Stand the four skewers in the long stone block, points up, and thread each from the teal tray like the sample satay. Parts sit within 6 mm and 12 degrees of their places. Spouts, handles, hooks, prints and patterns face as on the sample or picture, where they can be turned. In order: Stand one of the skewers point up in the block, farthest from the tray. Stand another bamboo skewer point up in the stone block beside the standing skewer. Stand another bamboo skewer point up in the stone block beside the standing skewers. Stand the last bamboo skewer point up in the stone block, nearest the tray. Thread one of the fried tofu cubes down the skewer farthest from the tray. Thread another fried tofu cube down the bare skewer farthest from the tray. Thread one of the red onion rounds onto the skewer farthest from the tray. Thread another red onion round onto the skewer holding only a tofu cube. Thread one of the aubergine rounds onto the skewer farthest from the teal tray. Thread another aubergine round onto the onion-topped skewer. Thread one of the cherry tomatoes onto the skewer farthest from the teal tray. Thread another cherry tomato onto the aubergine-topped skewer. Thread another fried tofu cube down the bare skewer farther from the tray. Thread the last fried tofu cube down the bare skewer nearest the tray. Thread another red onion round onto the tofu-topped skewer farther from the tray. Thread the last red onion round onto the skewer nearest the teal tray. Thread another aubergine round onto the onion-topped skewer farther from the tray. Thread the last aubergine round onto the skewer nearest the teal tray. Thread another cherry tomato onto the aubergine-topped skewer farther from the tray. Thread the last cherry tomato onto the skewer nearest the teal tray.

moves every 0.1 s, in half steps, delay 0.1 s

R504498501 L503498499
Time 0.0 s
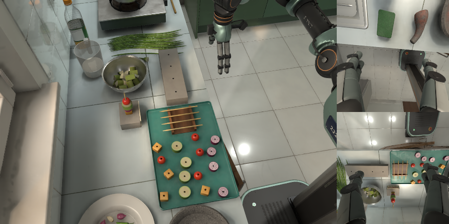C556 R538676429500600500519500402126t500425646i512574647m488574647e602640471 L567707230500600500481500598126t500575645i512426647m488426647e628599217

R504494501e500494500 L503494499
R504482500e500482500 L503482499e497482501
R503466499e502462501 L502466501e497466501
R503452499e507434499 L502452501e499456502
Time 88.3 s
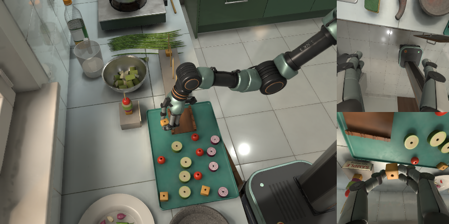C556 R490722392465593486536500407023t500479645i512518647m488519646e585691417 L589685255500600500476500597126t500575645i512426647m488426647e651577246

R497462600501514498500
R496462602501512498500
R494460601500512500500
R494460601500512500500
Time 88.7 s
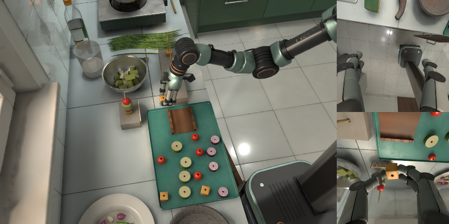C556 R489713417464593490526500403023t500479645i512518647m488519646e583687438 L589685256500600500476500597126t500575645i512426647m488426647e651577246

R496460602500514500500
R496462602500514500500
R497462600500512500500
R498464601502512501500
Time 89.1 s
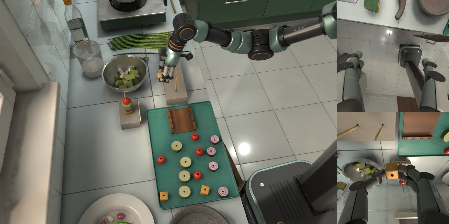C556 R487705436464593493517499401023t500479645i512518647m488519646e582681449 L589685256500600500476500597126t500575645i512426647m488426647e651577246

R505468601502512501500
R514474600500510500500
R522478606500510500500
R531486601499508502500
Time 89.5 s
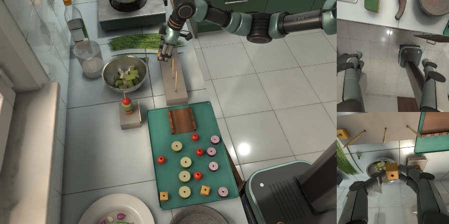C556 R489698462463593497508500400023t500479645i512518647m488519646e586671468 L589685256500600500476500597126t500575645i512426647m488426647e651577246

R536494594500506500500
R533498574500504500500
R527498552500504500500
R516498526
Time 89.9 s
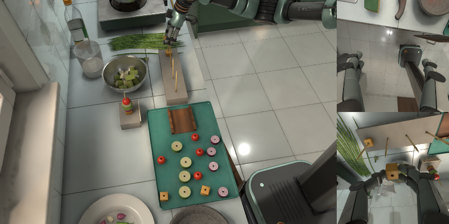C556 R494697479463593498504500400023t500479645i512518647m488519646e593666478 L589685256500600500476500597126t500575645i512426647m488426647e651577246

hold
hold
hold
hold
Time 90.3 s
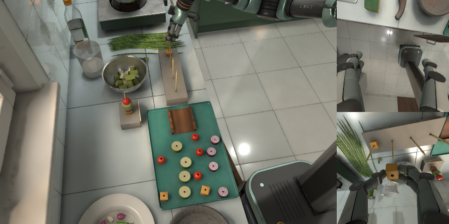C556 R496697482463593499503500400023t500479645i512518647m488519646e595664481 L589685256500600500476500597126t500575645i512426647m488426647e651577246

hold
R505498498
R505498498
R505498498
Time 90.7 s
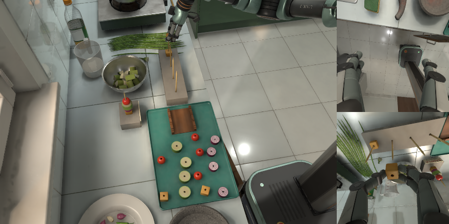C556 R496697482463593499503500400023t500479645i512518647m488519646e595664481 L589685256500600500476500597126t500575645i512426647m488426647e651577246

R504498500
hold
hold
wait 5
R503512499503500499500
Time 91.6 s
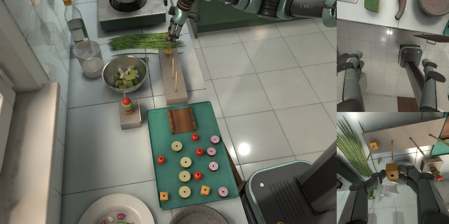C556 R496698482463593499503500400023t500479645i512518647m488519646e595664482 L589685256500600500476500597126t500575645i512426647m488426647e651577246

R501526496506500496500
R501532496
R501528498
R503526499
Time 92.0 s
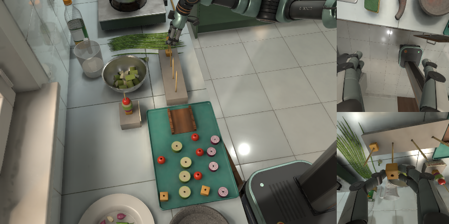C556 R496702481465594501503502400023t500479645i512518647m488519646e594666479 L589685256500600500476500597126t500575645i512426647m488426647e651577246

R504522500
R504512500
hold
R502502501
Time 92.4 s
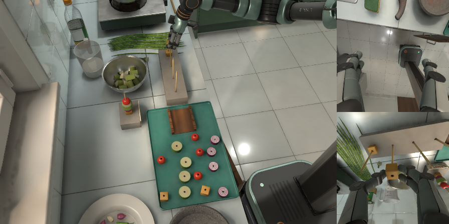C556 R496707481465593501503502400023t500479645i512518646m488519646e595668479 L589685256500600500476500597126t500575645i512426647m488426647e651577246

hold
Ri500498499
R503498499t500501500i500499500m500499500
R503496499t500499500i500501500m500501500
Rt500498500i500502500m500502500
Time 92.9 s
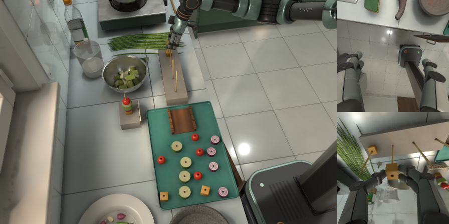C556 R496707481465594501503502400025t500478646i512519647m488520647e595668479 L589685256500600500476500597126t500575645i512426647m488426647e651577246

R502494501t500496500i500504500m500504500
R502484501t500496500i500505500m500504500
R502472501
R503466499t500499500i500504500m500502500
R504468500
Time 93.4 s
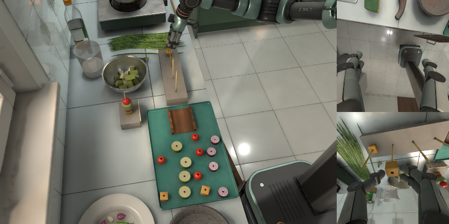C556 R496705481465594501503502400032t500474646i512523647m488524647e595667479 L589685256500600500476500597126t500575645i512426647m488426647e651577246

R504480500m500501500
R503492499
hold
hold
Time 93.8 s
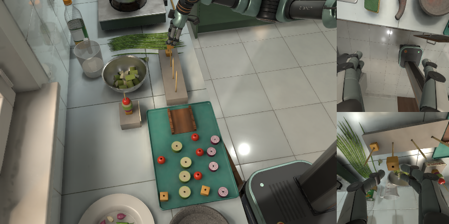C556 R496700481465594501503502400034t500474646i512525647m488525647e594666480 L589685256500600500476500597126t500575645i512426647m488426647e651577246

hold
hold
hold
hold
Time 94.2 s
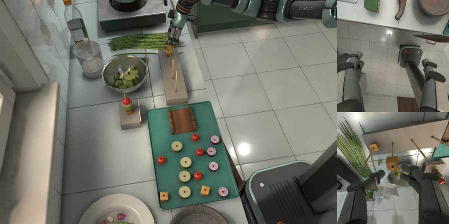C556 R496700481465594501503502400034t500474646i512525647m488525647e594666480 L589685256500600500476500597126t500575645i512426647m488426647e651577246

R502498501498508499500t500505500i500496500m500496500
R502498501498516499500t500512500i500488500m500488500
R502498501496524500500t500512500i500488500m500488500
R502496501493532501500i500488500m500489500
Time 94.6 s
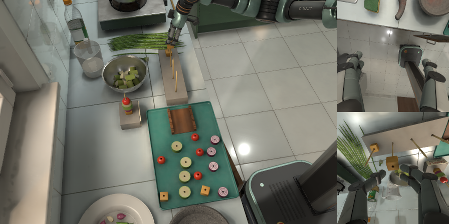C556 R496701482465594502497501400026t500478646i512522647m488521647e594666479 L589685256500600500476500597126t500575645i512426647m488426647e651577246

R502496501493536501500t500504499i500497499m500497499
R502496501495536502500t500503500i500497500m500497500
R502498501494536504500t500503499i500498499m500498499
R503498499492536503500t500506498i500496499m500496499
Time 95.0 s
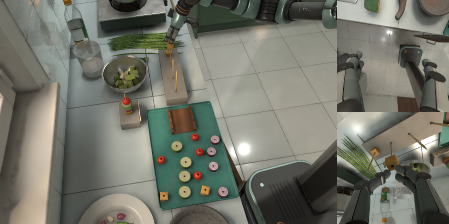C556 R496700482465593507468496405008t500487645i512512646m488512646e593667478 L589685256500600500476500597126t500575645i512426647m488426647e651577246

R503498499492534503500t500501500i500499500m500499500
R502498501494534504500t500503499i500498499m500498499
R502498501495534502500t500499500i500501500m500501500
R502498501494536504500t500498501i500500501m500500501
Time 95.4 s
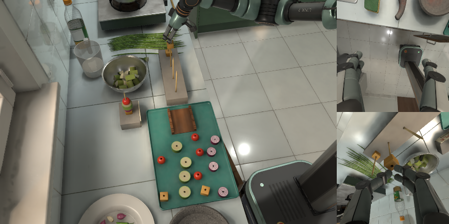C556 R496701482465593511448491415003t500490645i512510646m488510646e593668477 L589685256500600500476500597126t500575645i512426647m488426647e651577246

R502498501494536504500t500498501m500501501
R502498501494532504500
R502498501495526502500
R504500501497518503500
